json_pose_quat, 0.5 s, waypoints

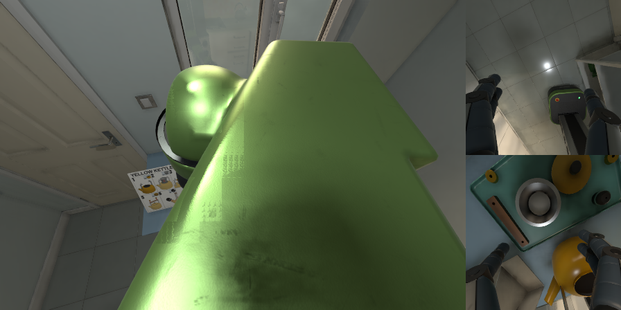R 151 -671 134, -1 0 -100, -99 11 1, 109, tips 0 -64 146, 12 63 147, -12 62 147. L 624 266 208, 10 -2 -99, -18 -98 0, 126, tips 0 75 145, 12 -74 147, -12 -74 147. Base. Head -85 57. Camera 39 -72 1030, 5 -55 -83, -100 -9 0
{"right": {"position": [0.151, -0.671, 0.134], "rotation": [0.003, 0.669, -0.744, -0.005], "gripper": 0.109, "thumb": [0.000, -0.064, 0.146], "index": [0.012, 0.063, 0.147], "middle": [-0.012, 0.062, 0.147]}, "left": {"position": [0.624, 0.266, 0.208], "rotation": [0.005, 0.994, -0.092, 0.053], "gripper": 0.126, "thumb": [0.000, 0.075, 0.145], "index": [0.012, -0.074, 0.147], "middle": [-0.012, -0.074, 0.147]}, "base": [0.000, 0.000, 0.000], "head": [-1.483, 0.986]}

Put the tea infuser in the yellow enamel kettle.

{"right": {"position": [0.149, -0.730, 0.129], "rotation": [0.003, 0.566, -0.825, -0.001], "gripper": 0.110, "middle": [-0.012, 0.063, 0.147]}, "left": {"position": [0.624, 0.265, 0.208], "rotation": [0.006, 0.994, -0.092, 0.053]}}
